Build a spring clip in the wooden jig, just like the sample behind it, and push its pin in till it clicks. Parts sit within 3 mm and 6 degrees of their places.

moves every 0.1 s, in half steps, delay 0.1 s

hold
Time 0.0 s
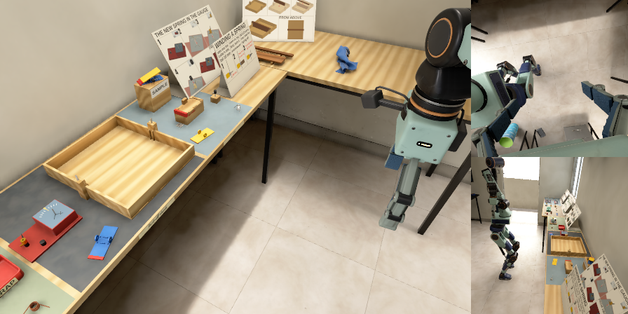C542 R569606341500600500539500592138e566518255

Re510504500
Re525510498
hold
hold
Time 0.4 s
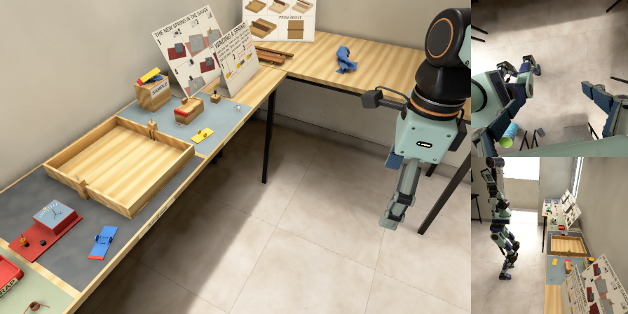C542 R569606341500600500539500592138e568519254

hold
hold
B501498500
B502495499
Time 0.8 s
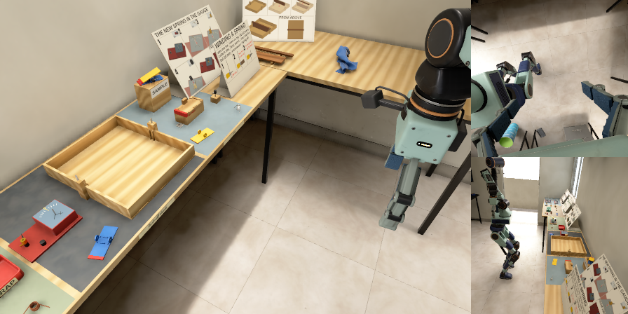C542 R569606341500600500539500592138e569520254

B504492498
B507489498
B509485498
B510481497
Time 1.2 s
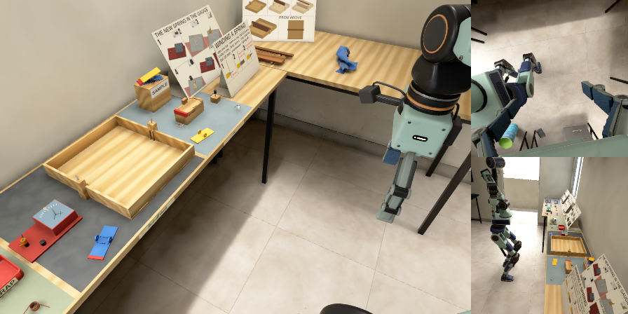C542 R569606345500600500539500592138e568520258

B511479496
B513476496
B515473496
B516471495
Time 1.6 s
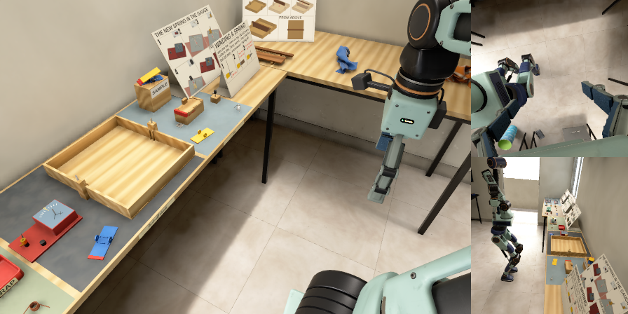C542 R569606356500600500540500592138e567520268

B517469495
B518467495
B519465494
B520464494
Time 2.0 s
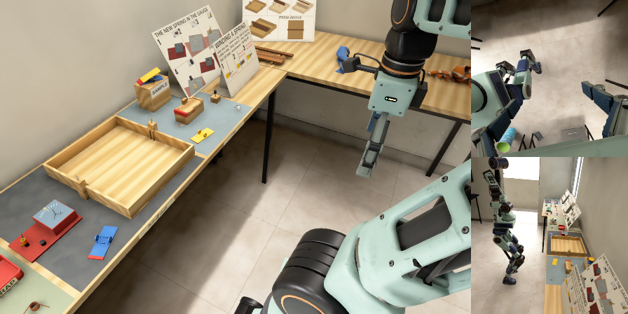C542 R568606372500600500542500591138e566520283

B520463494
B520462494
B521462493
B521462493
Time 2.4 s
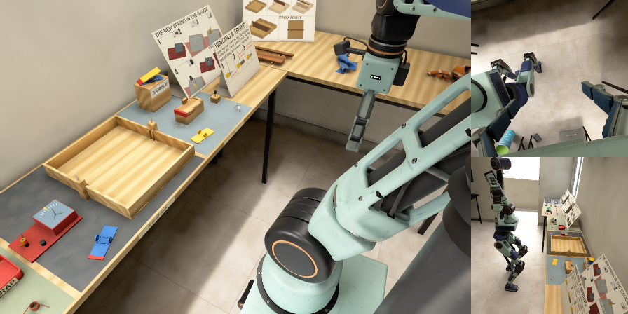C542 R569606390500600500543500590138e564520302

B521462494
B520462494
B520463494
B519465494
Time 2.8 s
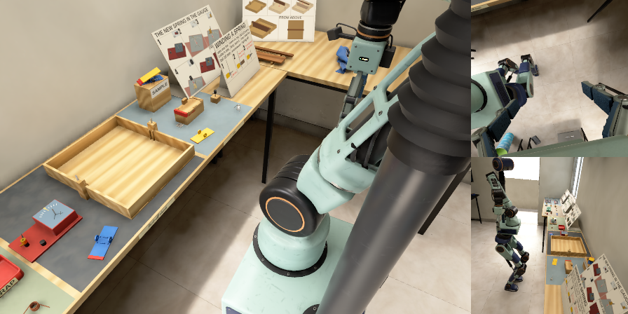C542 R569606409500600500545500589138e563520320

B518466494
B517469495
B516470495
B515472495
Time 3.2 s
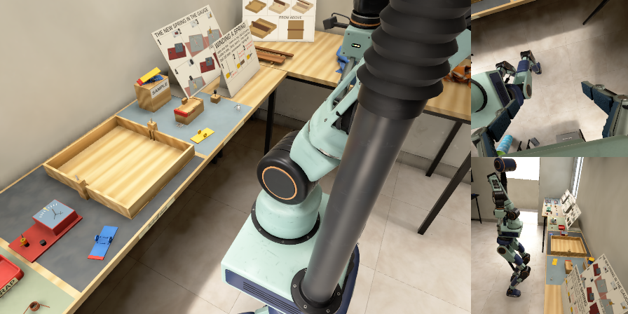C542 R570606424500600500547500588138e562520337

B514475496
B513478497
B510481497
B508484497
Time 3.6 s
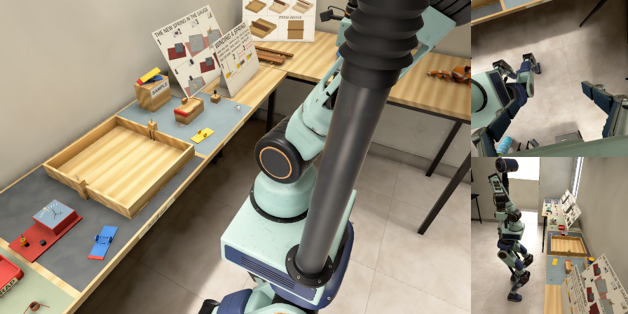C542 R571606436500600500548500588138e562520349

B507488498
B505491499
B503495499
hold
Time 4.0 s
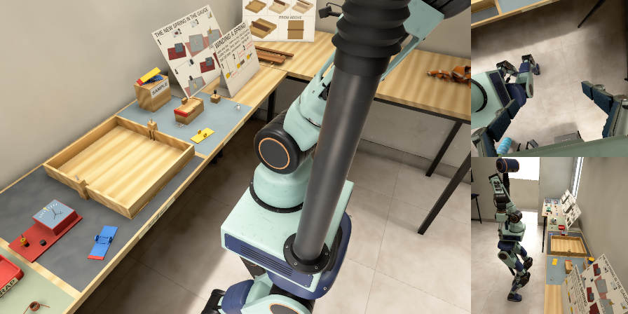C542 R571606442500600500548500588138e562520356

hold
hold
hold
R483500504500502500500
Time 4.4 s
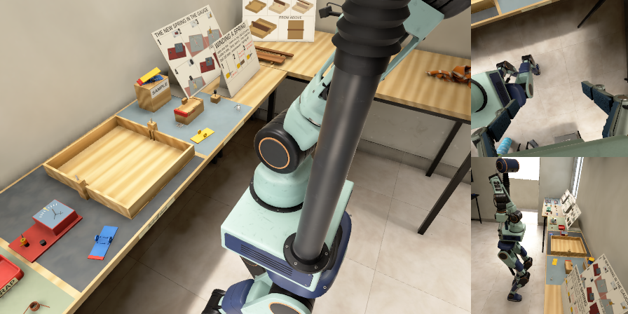C542 R571606442500600500548500588138e562520356

R463500506500506500500
R432500510500510500500
R403500513500516500460e482490511
R379500512500520500460e489492519
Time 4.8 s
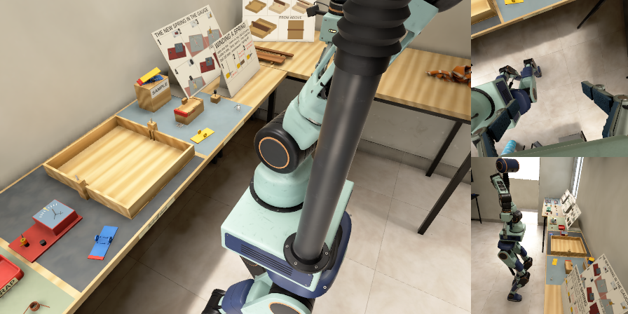C542 R560606443500600500554500584138e559518357

R369500508500520502460e490492523
R366502502500520502460e486492526
R369506498500522502460e481490530
R374512493500522502460e479490531
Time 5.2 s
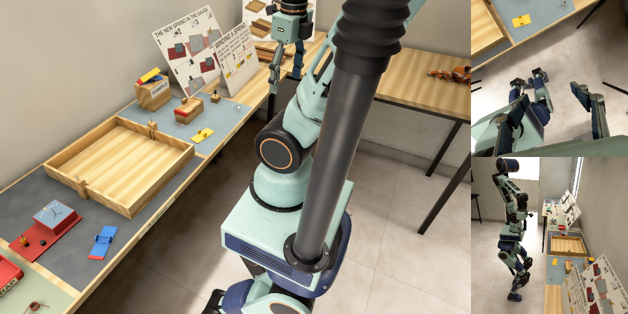C542 R531606445501600500567499575092e555516362

R377518487500520502469e478490535
R377526481501520504500e472490534
R380532476501522504500
R382538468499522504500
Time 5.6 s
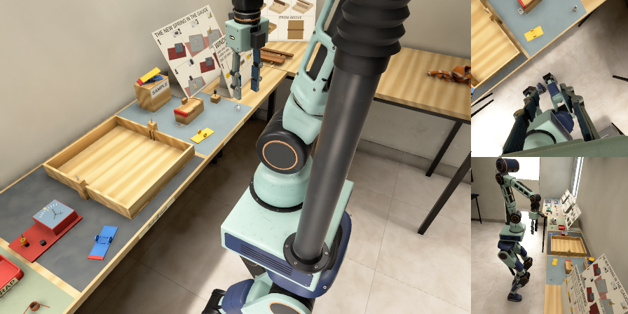C542 R504611442501600500578499563053e549514370

R386544464500522502500
R389552459500522502500
R392558453499522504500
R395566447499522504500
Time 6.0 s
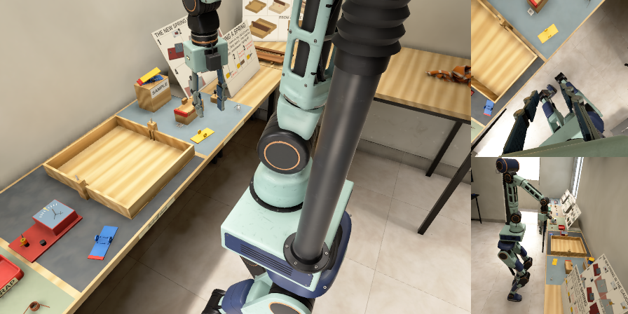C542 R480621433502600500587499548053e534511376

R398570442499522504500
R401572434502520502500
R406572429502520502500
R409572423499522504500
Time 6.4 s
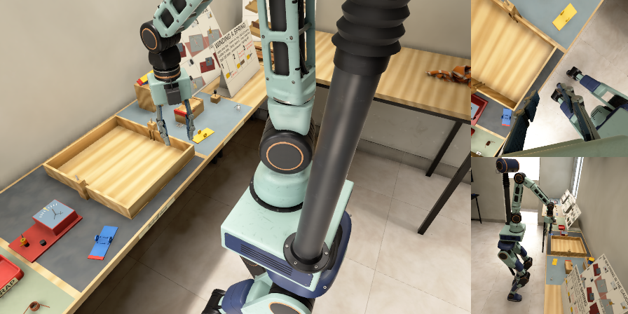C542 R458637420502600500594498534053e515512380

R409572417499522504500
R410568411499522504500
R415562408499522504500
R418554402499522504500
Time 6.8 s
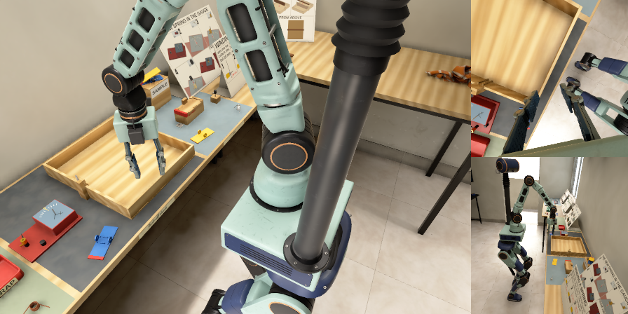C542 R438652401501600500599499517053e495517379

R421548395500522502500
R424542387500522502500
R429536384498522502500
R438526391498518502500e459534437
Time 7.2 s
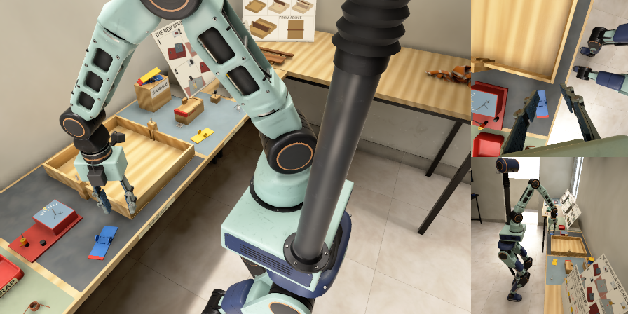C542 R421663378501600501600499500053e478525369

R448520405500516502500e471532441
R462514429499512504500e482522459
R478508456500508502500e489512476
R489502480e497504491
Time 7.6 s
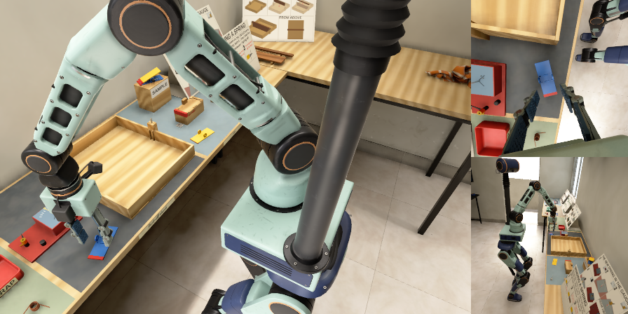C542 R411667360501600501599500489053e471532357

Re500502500
hold
hold
hold
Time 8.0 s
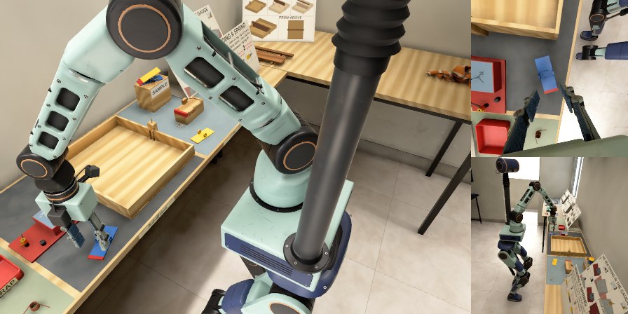C542 R411667358500600500599500488053e470533356

R501506506
R504514513
R504524513502498500500
R501532506
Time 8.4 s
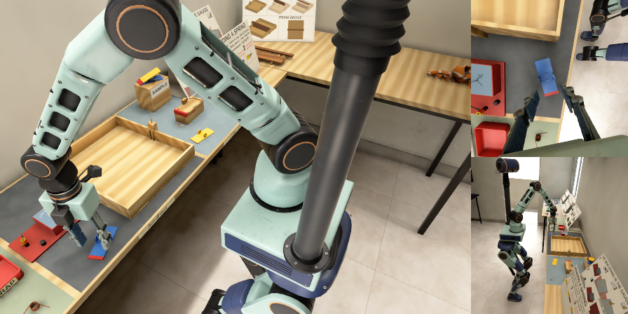C542 R411669360500600501599500488053e470533357

R500534502
R500528502
R500518500
R500512500
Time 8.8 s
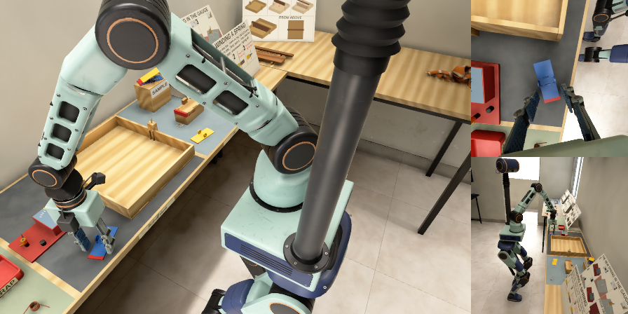C542 R411676361500600501599500489053e466537356

hold
hold
R500500500500500500480
hold
hold
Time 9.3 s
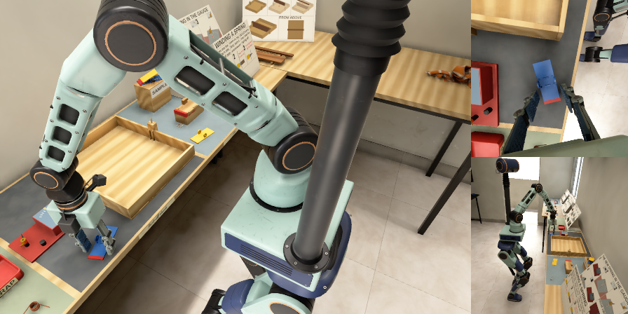C542 R411677361500600501599500489053e465538356

hold
hold
hold
R500502500500500500494
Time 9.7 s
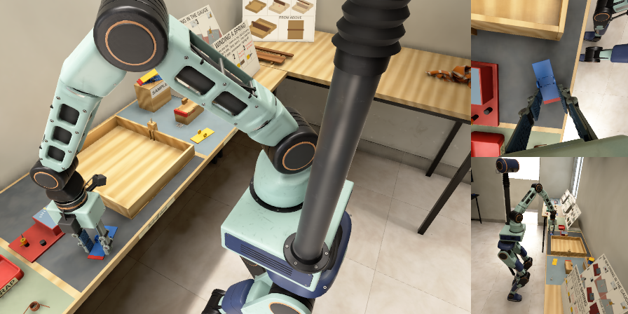C542 R411677360500600501599500489039e465537356

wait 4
R500486500
R500466502
R504434513
R510412528500502500500
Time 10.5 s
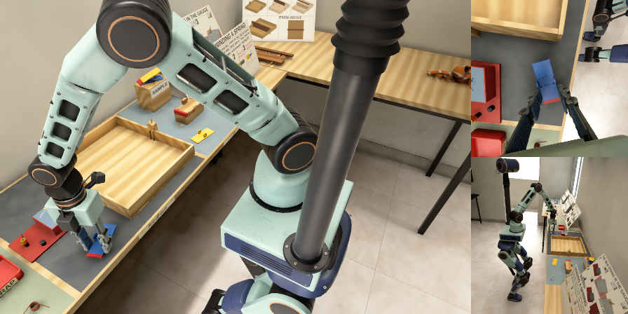C542 R411673361500600501599500489039e467535356

R520414554500506500500
R528432581500508498500
R535460604498508498500
R539484615500508498500
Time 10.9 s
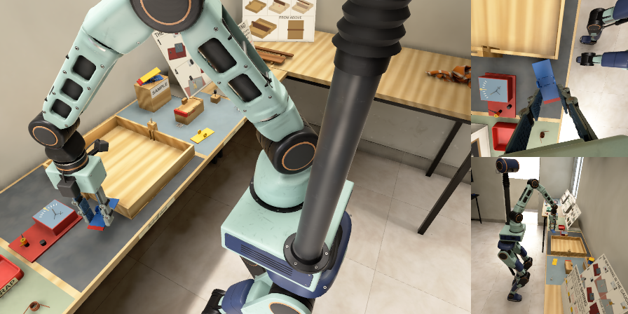C542 R415655372499600501599501485039e479525363

R540496620500510498500
R540500620500510500500
R540502620502510500500
R540500620502510498500
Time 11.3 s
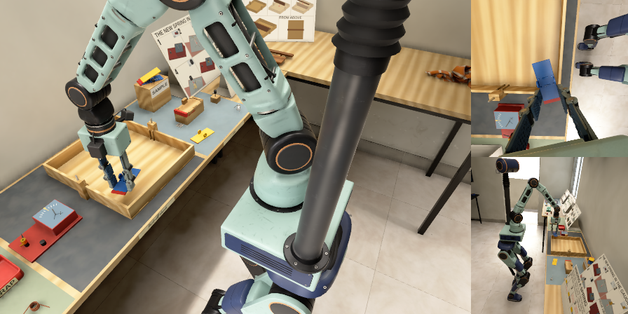C542 R424653398500600500598500478039e483522374

R539500617500510498500
R540500620500510500500
R542500622502510500500
R540500621502508500500
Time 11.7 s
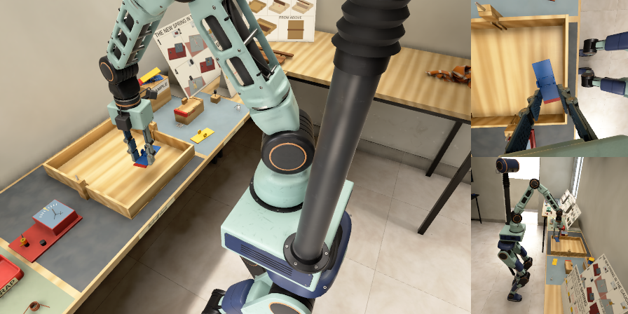C542 R433654424500600500596500471039e483523384

R540500620502508500500
R539500617502510500500
R540500620502510500500
R540500620500510500500
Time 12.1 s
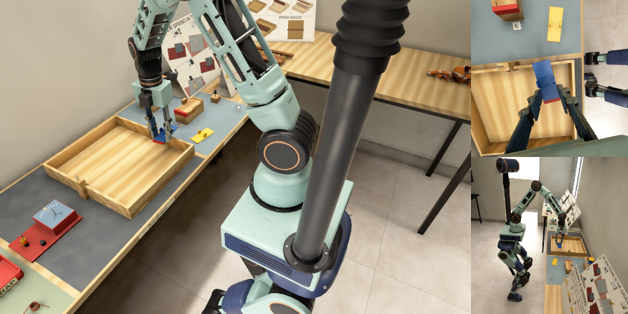C542 R442653451500600500593500464039e481526397

R540500620500510500500
R540500620502510500500
R539500615502510500500
R536500609502508500500
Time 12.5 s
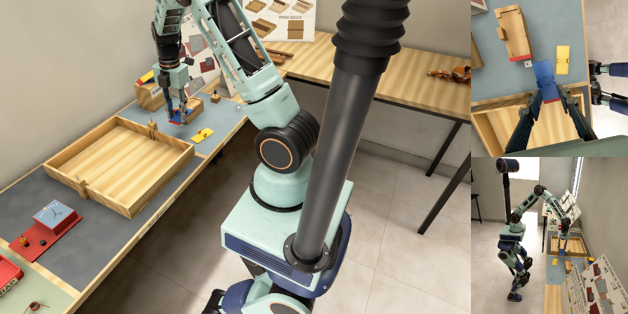C542 R451653477500600499590499457039e480533411

R529504585502506500500
R521508558502504500500
R509516532
R502524512502502500500
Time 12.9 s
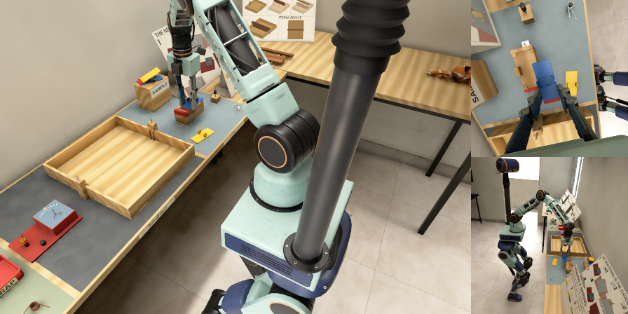C542 R458654496500600499588499453039e480541424

R500518502
hold
hold
hold
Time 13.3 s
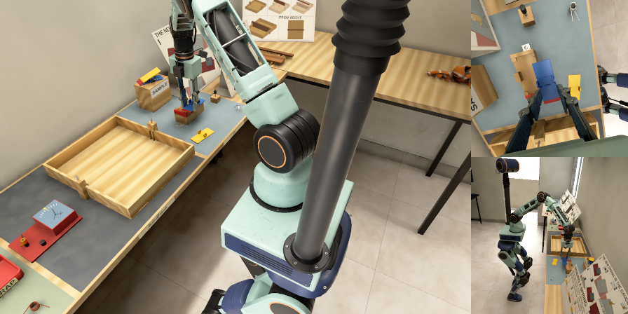C542 R459658498500600500588500452039e480543425

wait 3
R499502508501500496500
R495506517501500494500
R491510529502500490500
R488512537502500486500
